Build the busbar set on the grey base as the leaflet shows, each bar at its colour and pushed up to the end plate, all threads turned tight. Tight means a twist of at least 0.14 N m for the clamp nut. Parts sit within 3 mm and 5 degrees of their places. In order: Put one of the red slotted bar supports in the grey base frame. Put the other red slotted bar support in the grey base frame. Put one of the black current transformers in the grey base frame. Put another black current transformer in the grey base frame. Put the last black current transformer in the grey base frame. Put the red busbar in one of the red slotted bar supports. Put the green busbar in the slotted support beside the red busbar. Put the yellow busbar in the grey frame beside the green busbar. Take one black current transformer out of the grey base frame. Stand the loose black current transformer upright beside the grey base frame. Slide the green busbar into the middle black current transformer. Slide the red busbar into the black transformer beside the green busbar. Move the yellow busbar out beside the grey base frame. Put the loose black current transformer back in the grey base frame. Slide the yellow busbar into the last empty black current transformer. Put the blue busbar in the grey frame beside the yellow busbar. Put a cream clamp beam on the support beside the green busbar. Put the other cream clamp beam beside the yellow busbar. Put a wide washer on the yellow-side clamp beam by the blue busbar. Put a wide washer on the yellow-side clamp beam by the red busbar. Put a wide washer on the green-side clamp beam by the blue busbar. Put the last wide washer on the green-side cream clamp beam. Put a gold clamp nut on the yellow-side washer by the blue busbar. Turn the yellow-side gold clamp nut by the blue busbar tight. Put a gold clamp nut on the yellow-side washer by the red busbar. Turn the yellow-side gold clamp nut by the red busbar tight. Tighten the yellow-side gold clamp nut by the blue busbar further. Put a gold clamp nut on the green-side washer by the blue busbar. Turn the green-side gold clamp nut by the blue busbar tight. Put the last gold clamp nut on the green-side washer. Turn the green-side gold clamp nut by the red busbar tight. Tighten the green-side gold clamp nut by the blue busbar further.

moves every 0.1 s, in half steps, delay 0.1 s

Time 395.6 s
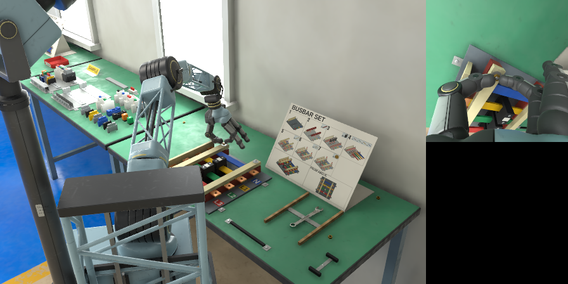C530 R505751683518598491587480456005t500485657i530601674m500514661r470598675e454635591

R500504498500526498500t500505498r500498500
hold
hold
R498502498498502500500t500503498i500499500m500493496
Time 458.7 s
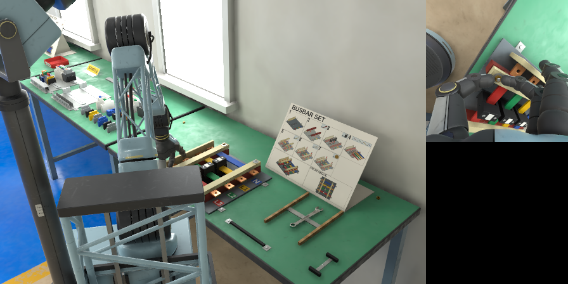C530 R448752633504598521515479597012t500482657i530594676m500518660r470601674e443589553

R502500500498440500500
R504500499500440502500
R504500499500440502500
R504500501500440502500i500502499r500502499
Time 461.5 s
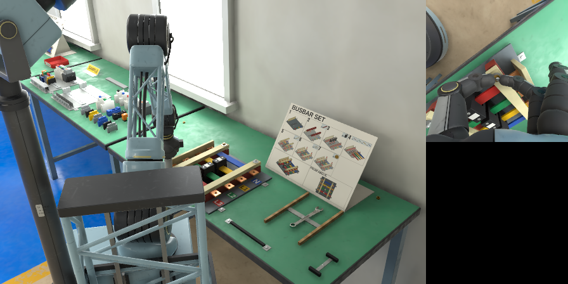C530 R448752633499598521498479598006t500484658i530610668m500514660r470611668e454589553

R501504496500560498500t500507496i500497502m500484491r500498501
R499502496500562498500
R499502496500564498500t500508496i500496502m500482490r500498501
R499504496500566498500m500481489r500497502
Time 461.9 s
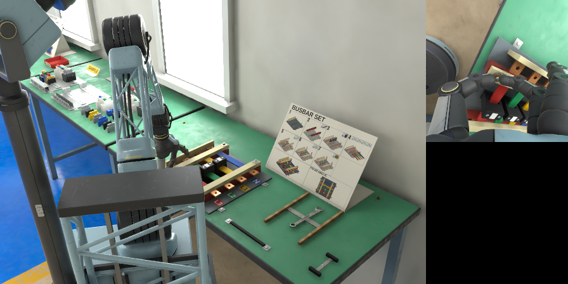C530 R448752633508598519542480589006t500485657i530607670m500515661r470609669e437590553

R499504496500572498500t500509495i500497501m500480488r500496502
R500504498498578498500
R500506498498586498500t500510494i500498501m500478486r500496502e423532512
R498506500500594498500i500497502r500496502
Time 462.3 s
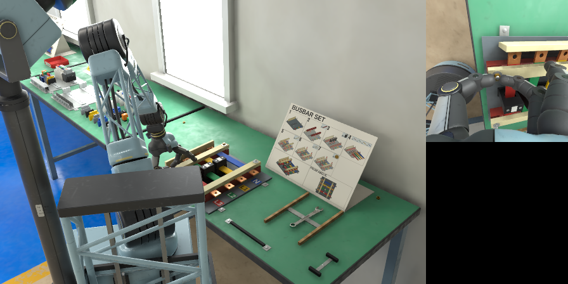C530 R448752633517598511582480554007t500484658i530603672m500515661r470604671e421594554

R498504500500574498500
R498504500500536498500t500511494i500497502m500478486r500496502
R498504500
Rt500512493i500497501m500477485r500496502
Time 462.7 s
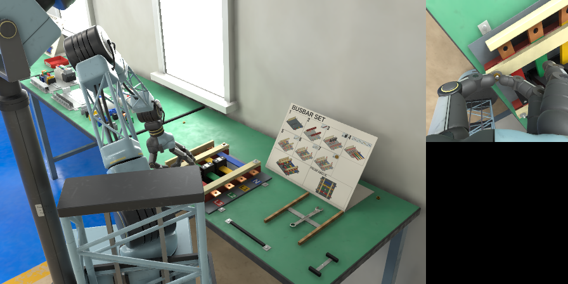C530 R448752633520598503597479515006t500484658i530600674m500514660r470601673e410599556

Ri500497501
R498504500500502500500t500506497i500499500m500488494r500499501
R498504500500506500500t500499500i500502499m500499500r500501500
R498504500500480500500m500501500
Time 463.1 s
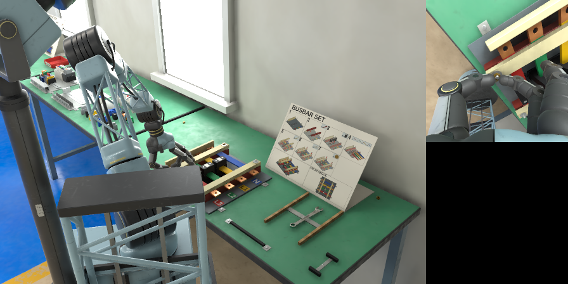C530 R448752633521598503597479514006t500484658i530597675m500514660r470600674e410600556

R500504498500438500500
R499504496500414502500t500498500m500501500
R500502498498410502500t500497500m500502500
R500502498500414500500t500496500m500502500
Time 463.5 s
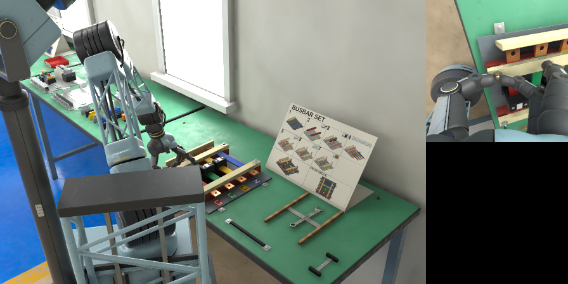C530 R448752633516598513576479562010t500483657i530599674m500516660r470601674e422594554

R500502498500424500500m500502500
R500500498500432502500t500497501
R502500500500436502500
R502500500500438502500t500500501
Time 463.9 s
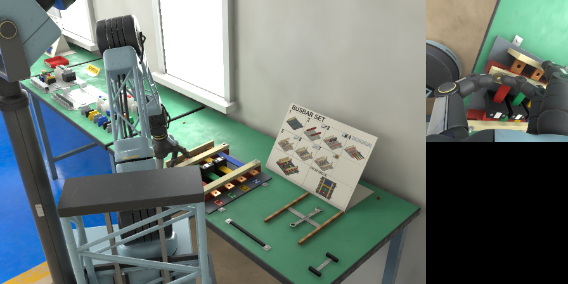C530 R448752633508598519533479592014t500480657i530599674m500518660r470601674e437590553

R502500500500440502500m500499500
R504500499498440502500
R504502499498440502500
R502502502500442502500
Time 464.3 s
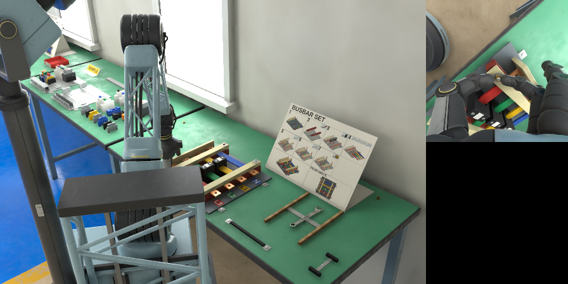C530 R448752633500598520495480598013t500481658i530599674m500518660r470601674e450589553

R502500502500442502500
R502500500500440502500
R504500499500438502500
R502502502500434502500
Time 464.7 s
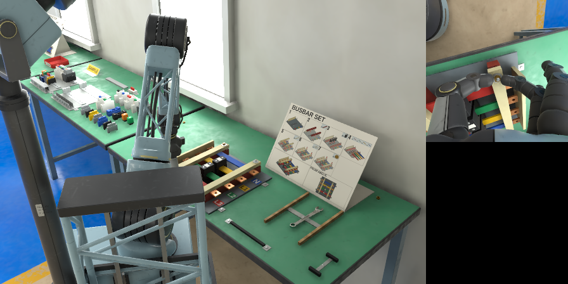C530 R448752633491598518453479586013t500481658i530599674m500517660r470601674e466591553

R502502504500432502500
R502500502498422502500
R502500502498412500500i500508496r500508495
R502502502500406500500t500503500i500526483m500496500r500524483
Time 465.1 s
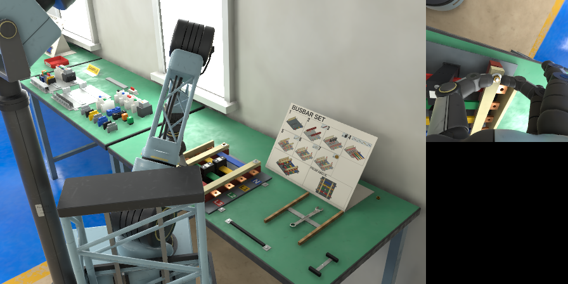C530 R448752633483598510414480547013t500481658i530600674m500517660r470601674e484596554

R501502504500404502500t500505500m500495500
R500500502500422502500m500495500
R500502502498454502500t500499500m500495500
R498502498498502500500t500501499i500501499m500495498r500501499
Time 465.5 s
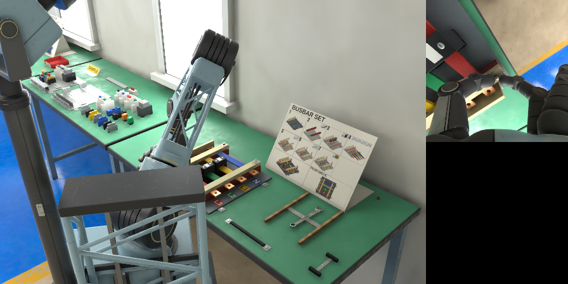C530 R448752633480598498403480489006t500484658i530624658m500514661r470624658e499606557

R498502498500554500500t500502498i500498501m500495497r500497503
R500502498500586500500i500497503m500496497r500495504
R499502496500594500500t500503498i500494505m500495496r500494505
R500502498500592498500t500504498i500493505m500494496
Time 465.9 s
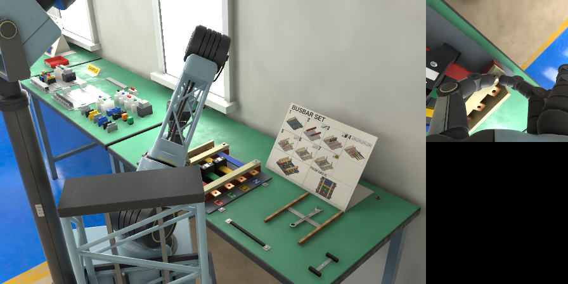C530 R448752633481598508409479536008t500483658i530622659m500514660r470619661e490599555

R500502498500586498500i500497503m500492496r500495504
R500502498500580500500
R500502498500572500500t500505498i500504497m500491496r500495503
R502502498500566498500i500502498m500490496r500496502
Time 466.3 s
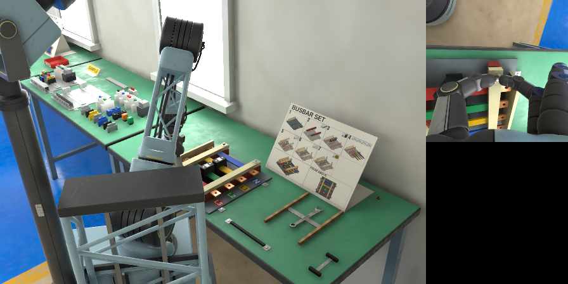C530 R448752633487598516441479578006t500484657i530616665m500514660r470615665e476593554

R500502498500554498500m500489495r500496502
R500502498500530498500t500505497i500499500m500488493r500497502
R502502498i500496503m500487492
R502502498500500500500t500506497i500493505m500486492r500498502
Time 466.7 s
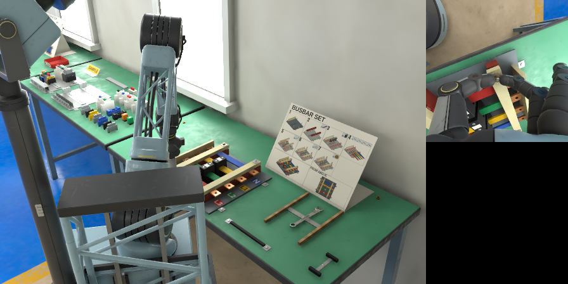C530 R448752633493598520468479593007t500484657i530616664m500515661r470610667e463590553

hold
Rt500507496m500484491r500497502
R502502498500508500500i500496502m500483490r500497502
R502502498498532500500t500508496r500496502
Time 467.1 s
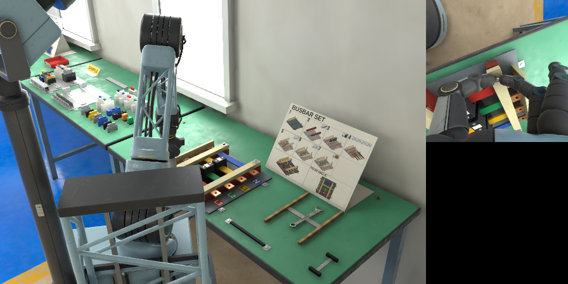C530 R448752633493598520469479593007t500484657i530610669m500515661r470608669e463590553

R500502498498552500500i500496502m500482489
R500502498500552498500t500509495i500496502m500481488r500497502
R502502498500530498500
Ri500497502m500480487r500497502
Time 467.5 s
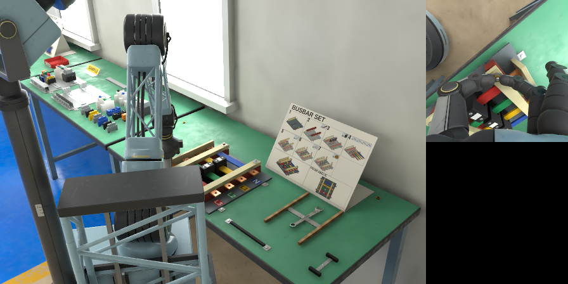C530 R448752633500598521501479598007t500484658i530604671m500515661r470604672e450589553

hold
Rt500510494i500497502m500479486r500497501
R502502498500506500500
R502502498500530500500t500511493i500496502m500477485r500497501
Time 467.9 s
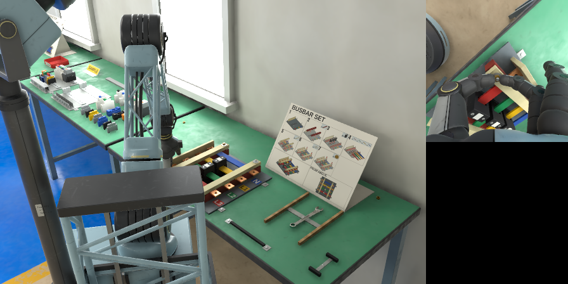C530 R448752633500598521502479598007t500484658i530602673m500515661r470601673e450589553

R502502498498550500500
R500502498498552498500t500512493i500496502m500476484r500497502
R500502498500532498500
Ri500497501r500497502
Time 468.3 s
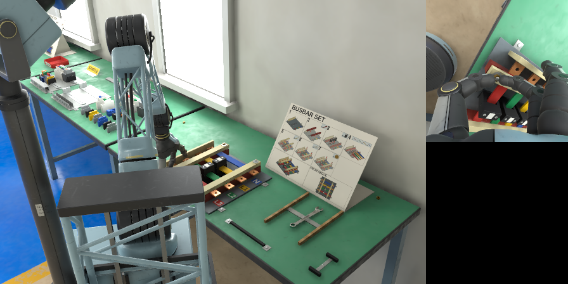C530 R448752634507598519534480592006t500484657i530598675m500514661r470598675e440590553

hold
hold
R499502496498526500500
R499502496498554500500
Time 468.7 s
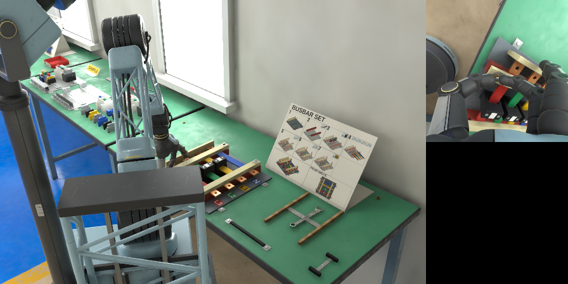C530 R448752634508598519537479590005t500484658i530595676m500513661r470596676e437590553

R498502498500558498500
R498502496500534498500
R499502496
hold
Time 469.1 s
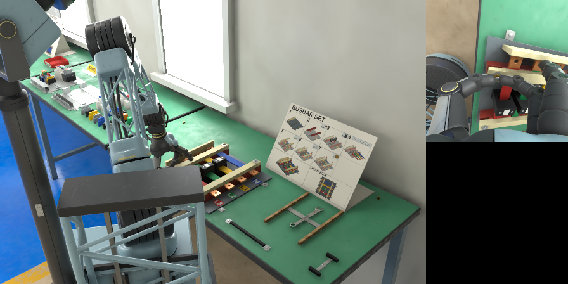C530 R448752634514598516564479574006t500485658i530595676m500514661r470596676e426592553

hold
R500504498500536500500
R500504498500570500500
R498504498500556498500i500499501m500476483r500499500
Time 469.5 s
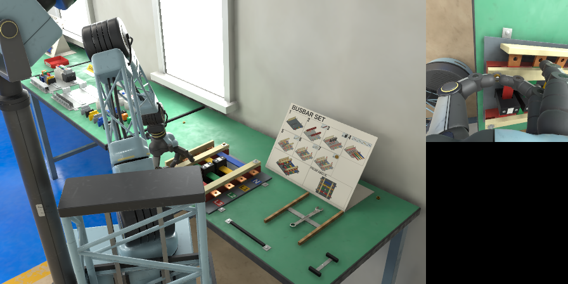C530 R448752633516598513576479561006t500484658i530595676m500514661r470596676e423593554

hold
R500504498498504500500
hold
hold
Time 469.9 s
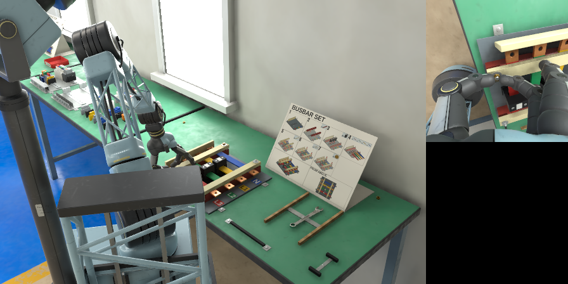C530 R448752634518598510586480547007t500484658i530595677m500514661r470595676e416596554

R500504498500538500500e475516507
R500504498500570500500
R498504500500554498500
hold
